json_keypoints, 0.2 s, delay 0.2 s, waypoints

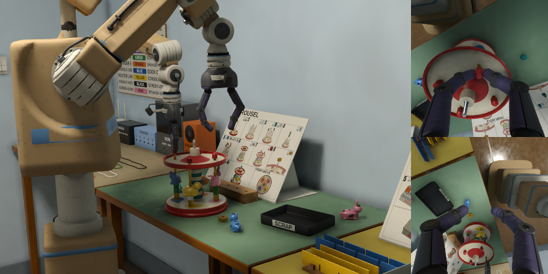R 370 -108 1111, 0 0 -100, -100 4 0, 37, tips 0 -27 145, 0 27 146. L 331 296 979, 0 0 -100, 7 100 0, 10, tips 0 13 145, 0 -13 146. Base. Camera -39 -1503 1356, 25 95 -18, 96 -26 -3
{"right": {"points": [370.3, -108.5, 1230.9, 398.9, -109.5, 1110.9, 341.8, -107.2, 1110.9], "thumb": [0.0, -26.9, 145.4], "index": [0.0, 26.9, 146.2]}, "left": {"points": [331.3, 295.9, 1098.5, 332.5, 310.9, 978.5, 330.4, 281.3, 978.5], "thumb": [0.0, 13.2, 145.3], "index": [0.0, -13.0, 146.0]}, "base": [0.0, 0.0, 0.000]}

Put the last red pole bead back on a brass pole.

{"right": {"points": [370.4, -108.3, 1230.9, 399.1, -110.3, 1110.9, 341.4, -107.4, 1110.9], "thumb": [0.0, -27.1, 145.5], "index": [0.0, 27.7, 146.2]}, "left": {"points": [331.0, 295.4, 1094.9, 332.2, 305.5, 974.9, 330.9, 285.6, 974.9], "thumb": [0.0, -19.6, 123.9], "index": [0.0, 34.1, 110.0]}}
